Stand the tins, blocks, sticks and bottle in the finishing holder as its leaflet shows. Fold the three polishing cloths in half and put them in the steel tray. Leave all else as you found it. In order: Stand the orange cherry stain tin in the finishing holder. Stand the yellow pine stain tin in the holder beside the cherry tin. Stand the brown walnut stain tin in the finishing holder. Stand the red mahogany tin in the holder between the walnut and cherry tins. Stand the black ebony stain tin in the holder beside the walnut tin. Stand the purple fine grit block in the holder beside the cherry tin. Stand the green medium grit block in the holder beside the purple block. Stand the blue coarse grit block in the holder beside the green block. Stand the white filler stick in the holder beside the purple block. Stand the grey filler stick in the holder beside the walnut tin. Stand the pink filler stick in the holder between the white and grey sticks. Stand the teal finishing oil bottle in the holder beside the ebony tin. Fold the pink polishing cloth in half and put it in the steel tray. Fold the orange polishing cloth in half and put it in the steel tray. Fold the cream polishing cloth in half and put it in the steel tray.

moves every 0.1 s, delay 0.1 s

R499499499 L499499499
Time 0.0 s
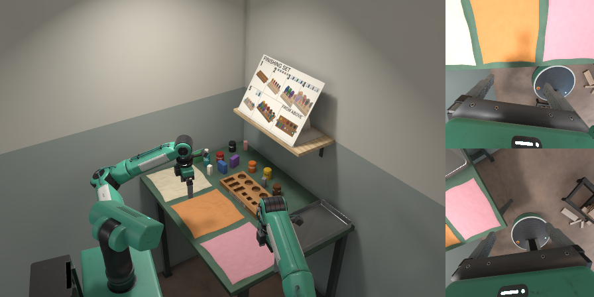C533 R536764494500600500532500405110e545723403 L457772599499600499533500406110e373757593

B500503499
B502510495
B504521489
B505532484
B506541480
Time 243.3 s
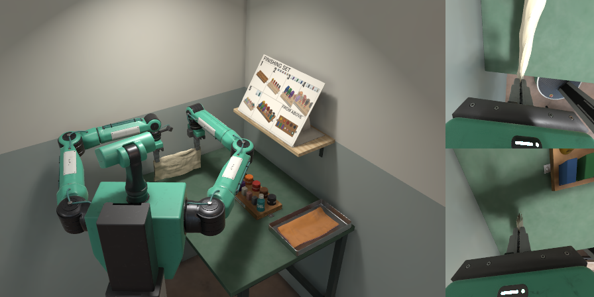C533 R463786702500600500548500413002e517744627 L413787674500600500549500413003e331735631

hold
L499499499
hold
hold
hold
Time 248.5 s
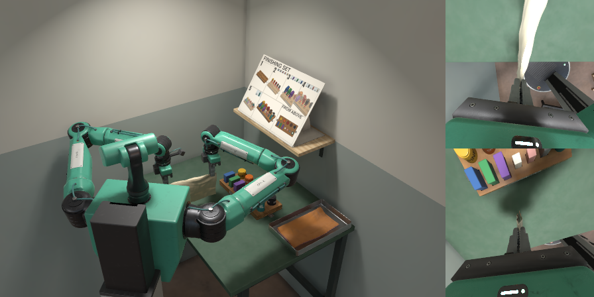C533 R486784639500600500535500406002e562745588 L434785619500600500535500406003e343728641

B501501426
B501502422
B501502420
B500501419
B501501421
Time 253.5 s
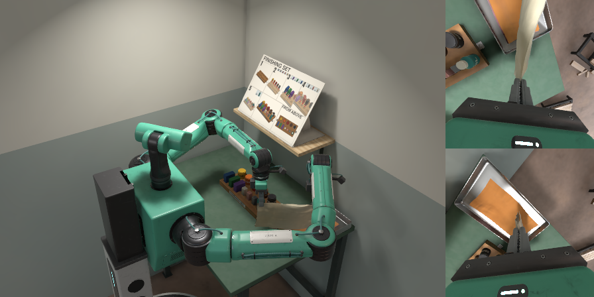C533 R595784582500600497497497400002e574745496 L538785585504599483497483401003e485731671

R520499508499489500500 L521498488496490499500
R519498508499490500500 L521499488496490499500
R519498507500490499500 L521499488496489500500
R518499507500489499500 L521498488496489500500
R518499507499489499500 L522498487496490499500
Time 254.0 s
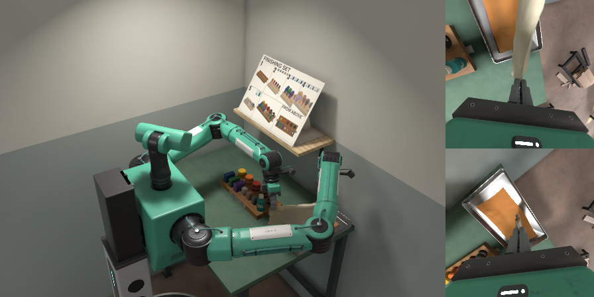C533 R606784586501600496517496401002e574744504 L550784578508597478516477404003e491733664

R518499508499489500500 L522499487496490499500
R518499508499490500500 L522499488496490499500e510503486
R517499508499490499500 L523498489495489499500e509502487
R516498507500490499500 L523498489495489500500
R516498507500489499500 L523499489496490500500
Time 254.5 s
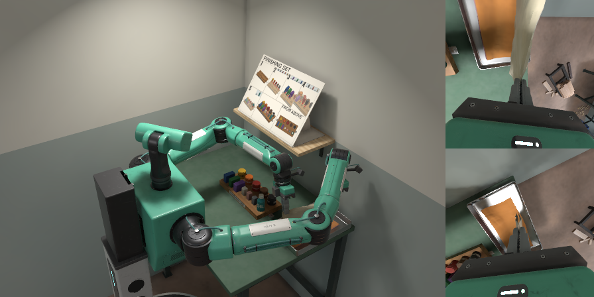C533 R616784590502600494536494407002e573743513 L563784572514595472534469411003e496734657

R516499507499489500500 L524499488496490499500
R515499506499490500500 L523498489496490499500
R512499506500492499500 L519498491497492499500
R508499504500494499500 L514498493498494500500
R505498502500496499500 L509499496498495500500
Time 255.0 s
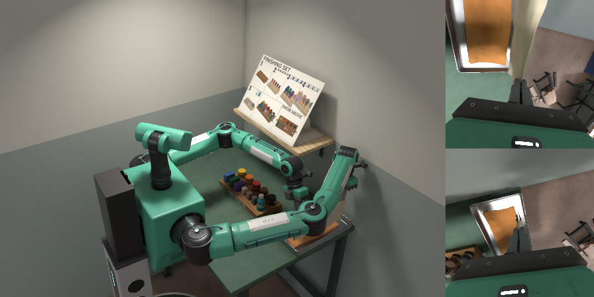C533 R624784593502600494550493414002e572742520 L575784567518593469547464419003e500736650

R502498501 L504499498
R499499501500499499500
R498499501
hold
hold
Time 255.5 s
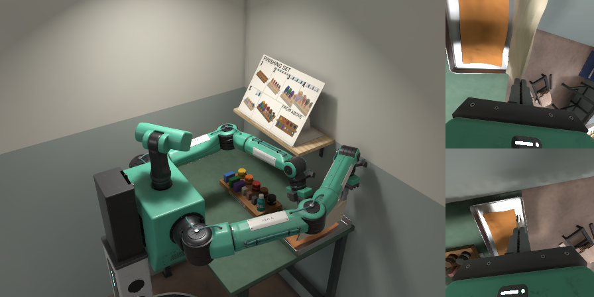C533 R626784594504600494554493416002e571742522 L578784565520593469550463422003e501736648

hold
hold
R498499501 L498499501
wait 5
R498500501 L498500501
R498503502 L498502502500500499500
R498506503 L498506503
R498509504 L498509503
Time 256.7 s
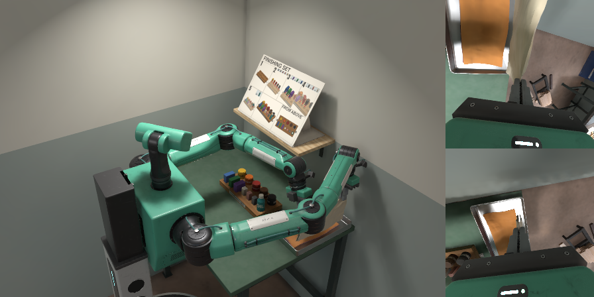C533 R626784595504600494554493416002e571742522 L578785566520593469550463422003e501737649

R498512503 L498511502e500504501
R497514502 L497513502
R497514502 L497515502
R496514503 L496515503
R495514506 L495514506
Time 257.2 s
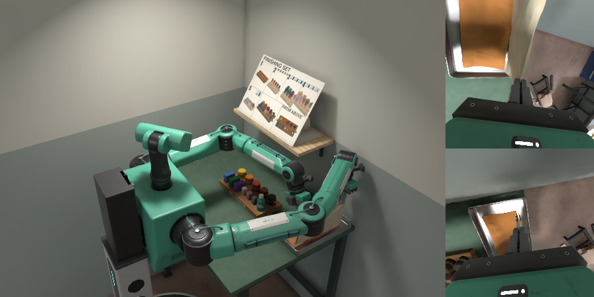C533 R625791596504600494554493416002e571746523 L577791567520593469550463422003e500739650

R494513508 L494512509
R492510510 L492510511
R491510511 L491510511
R491510511 L491510511
R492510511 L492510511
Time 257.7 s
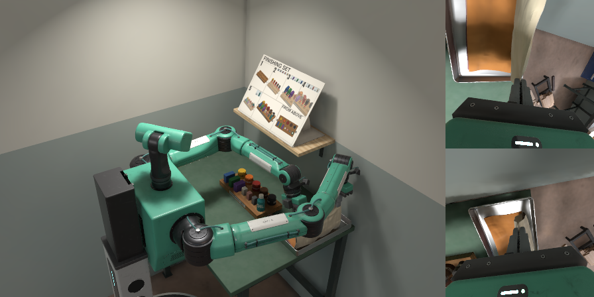C533 R622798600504600494554493416002e571749525 L574798571520593469550463422003e498743655

R492510511 L492510511
R492510510 L492510511
R492510510 L492511511
R492510511 L492511511e493505511
R492511511 L492510511
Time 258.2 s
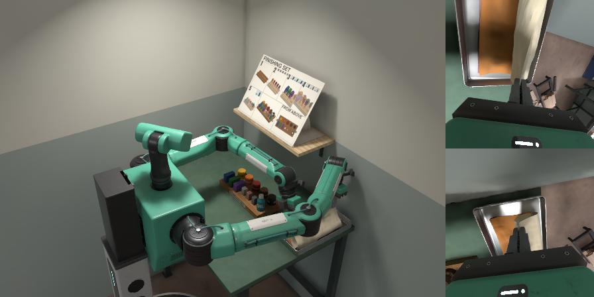C533 R619805607504600493554492416002e570753530 L570805578520593469550463422003e494747662

R492511510 L492510510
R491510510 L492511510
R492510510 L492511510
R493511509 L492511510
R492511510 L493511510
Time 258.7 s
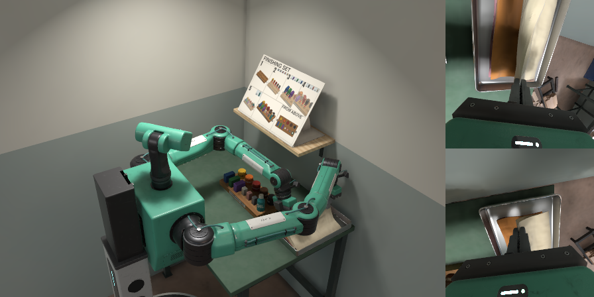C533 R615811612504600493554492416002e568755534 L567811583520593469550463422003e491749667

R492511510 L493511510
R493511509 L492511510
R493511509 L493511509
R492512509 L493512509
R493511508 L493511508e495506506
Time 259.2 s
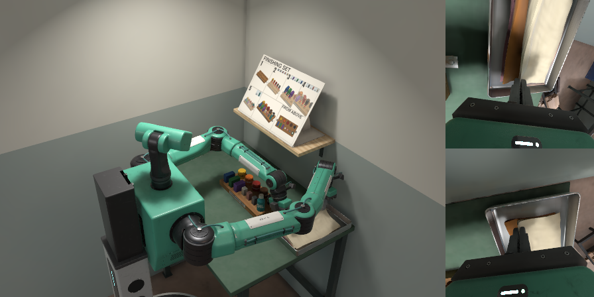C533 R612817617504600493554492416002e566759538 L564817588520593469550462422003e488753671

R494509506 L494509507e496502505
R495507505e495504510 L496505506e496503504
R497504503 L497503504
R498501501 L498502501
hold
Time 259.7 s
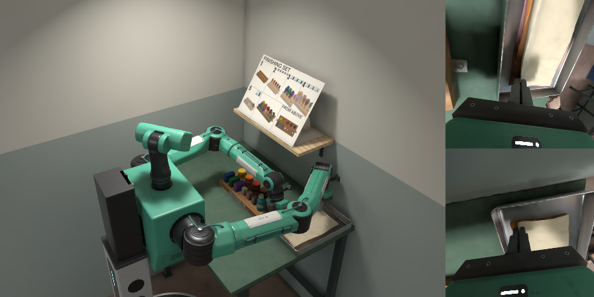C533 R610822621504600493554492416002e565761542 L562821592520593468550462422003e485754674

R499499499501500501500 L499499499
hold
R499500499500500500500
L499499500
hold
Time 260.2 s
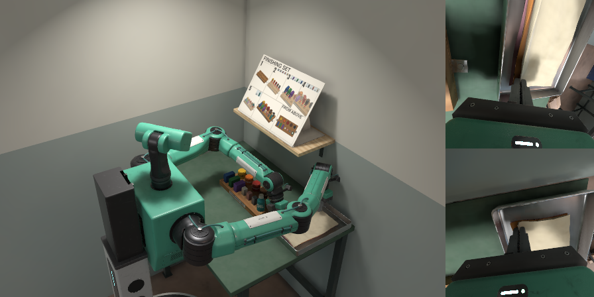C533 R610823621503600494554493416002e564761542 L561822592520593469550463422003e485755674

R499499499500500500519 L499499500500500500519
L499498499
R499498500 L499497499
hold
L499498500
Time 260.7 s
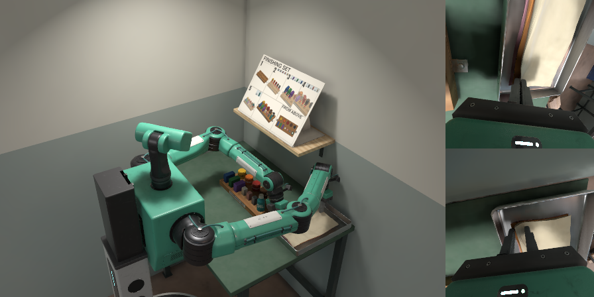C533 R610822621503600494554493416021e564761542 L561821592520593469550463422003e485754674

hold
hold
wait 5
R499499498 L500499499
hold
hold
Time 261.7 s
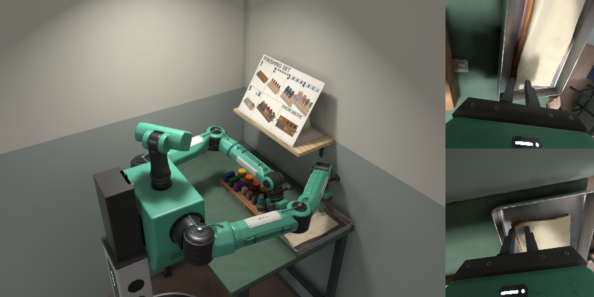C533 R610822621503600494554493416021e565761542 L561821592520593469550463422022e485754674

hold
R499492499 L498492500
R499484499500500500503 L498484500500500500503
R498476498 L498475500
R497473496500500500506 L497471501500500500505
R494476490 L492472503502500501500e497481502
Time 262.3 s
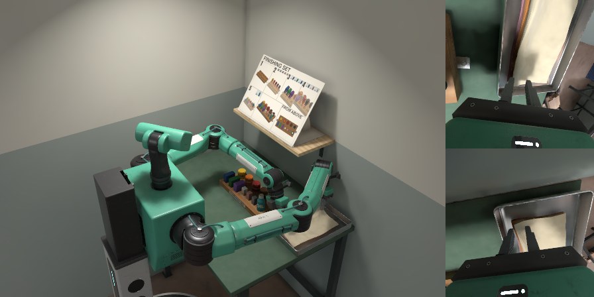C533 R610817620503600494554493416024e565758541 L561815592520593468550462422025e485751674

R491481485501500500509 L487474504505500503511
R489486478502500501500 L481477505508500505500
R487488475502500501509 L476480505509500506511
R486490474501500501500 L473482506510500506500
R486490474501500501508 L472482507511500506511
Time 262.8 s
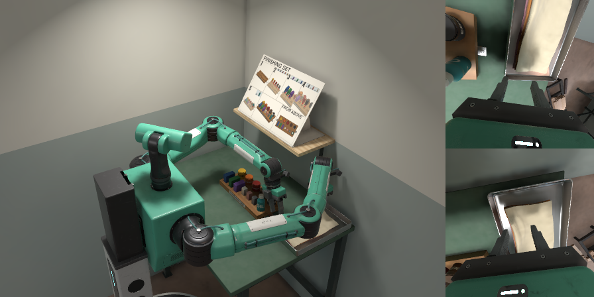C533 R604807610503600496554495416049e572754523 L552802595513597479552476418052e483737675

R486490474502500501500 L473482508511500507500
R486490474502500501509 L473483509510500507509
R486490475 L473484511509500506500
R485489476501500501508 L473485513507500505506e492482503
R484487478 L474487515504500503500
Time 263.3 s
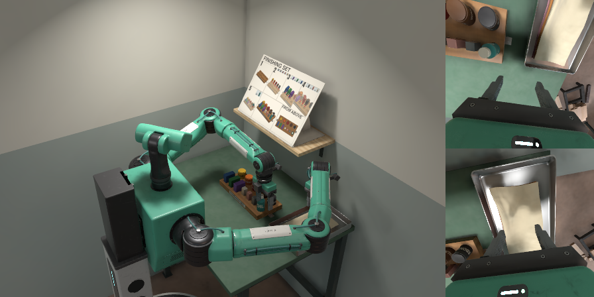C533 R597803597501600499554498416073e574753506 L538793600502600497554497416078e480726675

R483486480501500501507 L475488516502500501507
R481485482 L475490518
R481484483500500501507 L476491519500500500506
R480482484 L476492519
R479482485500500500507 L476491520500500501506
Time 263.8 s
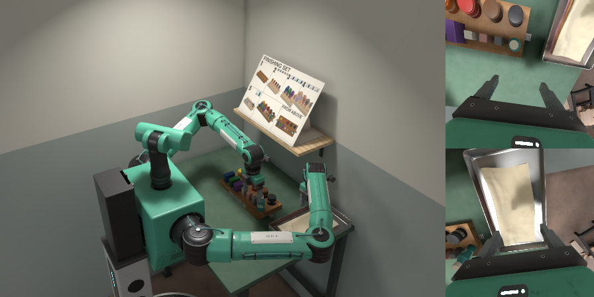C533 R588795587500600501554500416088e574750495 L525788609501600500554499416091e468723684

R479481485 L475491520
R479482485499500500507 L476491519500500500506e473497516
R479482485 L476491519e472497515
R480482485500500501506 L477491519500500500505e472499514
R481482486 L478492518
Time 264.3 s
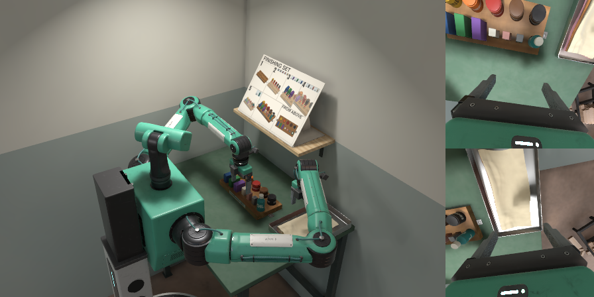C533 R578786579501600500554500416108e574747487 L513783619501600500554499416108e453722692

R483485488 L480493516
R487489490 L485495512
R491492493 L490496508
L495498504
hold
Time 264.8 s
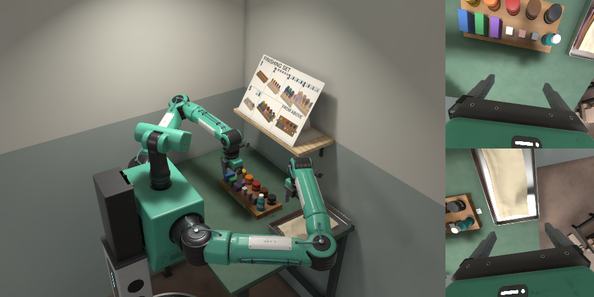C533 R571780574500600501554501416108e573745483 L505780626501600499554499416108e444723696

hold
hold
hold
hold
hold
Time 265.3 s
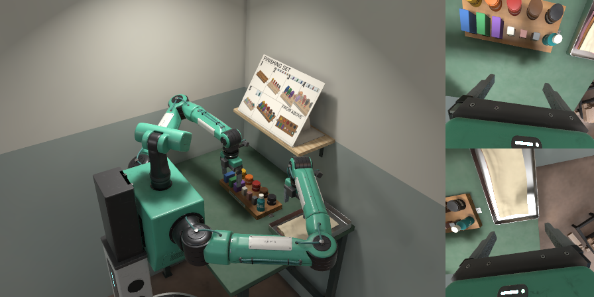C533 R571780574500600500554501416108e573745483 L505780626500600500554499416108e444723696

hold
hold
hold
hold
hold
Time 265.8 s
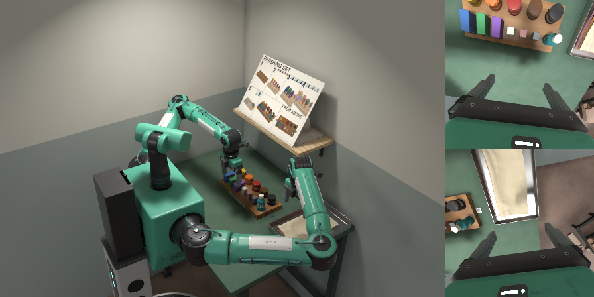C533 R571780574500600500554501416108e573745483 L505780626500600500554499416108e444723696

done
